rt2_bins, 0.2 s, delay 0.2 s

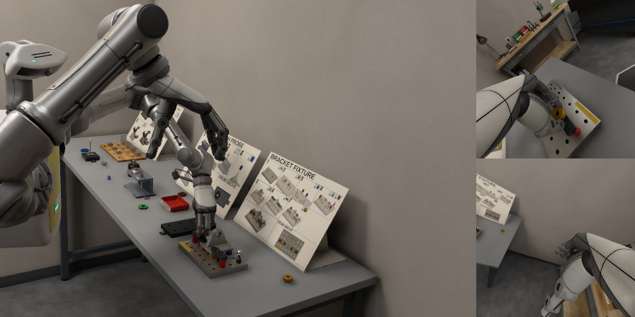R 401 -395 541, 0 0 -100, 100 0 0, 104, tips 9 -10 133, 25 112 135, 7 113 135, -11 113 131. L 551 207 76, 0 0 -100, -9 100 0, 22, tips 16 -32 134, 26 -71 135, 7 -69 135, -11 -47 60. Base. Camera 276 -1263 815, 24 92 -31, 97 -23 7

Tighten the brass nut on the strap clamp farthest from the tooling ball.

0 129 128 128 128 128 128 0 128 128 128 128 128 128 128 128 128 128 128 128 128 128 128 127 128 47 238 128 126 126 127 129 127 128 129 128 128 128 128 128 128 128
